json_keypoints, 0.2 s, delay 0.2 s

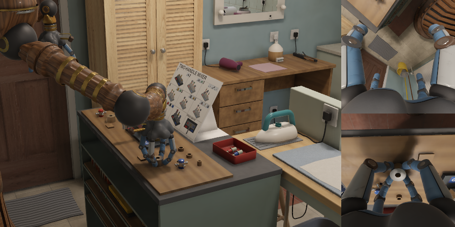R 577 -224 35, 0 0 -100, 71 70 0, 41, tips 0 -30 179, 30 0 179, 0 30 179, -31 0 179. L 342 486 283, 0 0 -100, 0 -100 0, 195, tips 0 110 179, 110 0 179, 0 -110 179, -110 0 179. Base. Camera -133 -1830 884, 40 85 -35, 90 -43 -1
{"right": {"points": [577.1, -223.6, 154.7, 555.8, -244.9, 34.7, 598.9, -202.3, 34.8], "thumb": [0.0, -30.0, 178.9], "index": [29.8, -0.2, 179.0], "middle": [0.4, 30.2, 179.4], "ring": [-31.1, 0.0, 179.1]}, "left": {"points": [342.7, 486.6, 403.0, 342.5, 378.7, 283.2, 342.4, 594.1, 282.8], "thumb": [0.0, 109.7, 178.8], "index": [109.8, 0.0, 178.8], "middle": [0.0, -109.8, 178.8], "ring": [-109.8, 0.0, 178.8]}, "base": [0.0, 0.0, 0.000]}

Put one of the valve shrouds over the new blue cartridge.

{"right": {"points": [577.9, -223.9, 167.1, 562.8, -239.2, 47.1, 593.6, -208.7, 47.2], "thumb": [0.0, -17.3, 172.6], "index": [11.2, -0.2, 169.9], "middle": [0.0, 10.6, 169.8], "ring": [-12.0, -0.1, 169.9]}, "left": {"points": [342.7, 486.7, 403.0, 342.4, 378.7, 283.3, 342.3, 594.1, 282.7]}, "base": [0.0, 0.1, 0.000]}
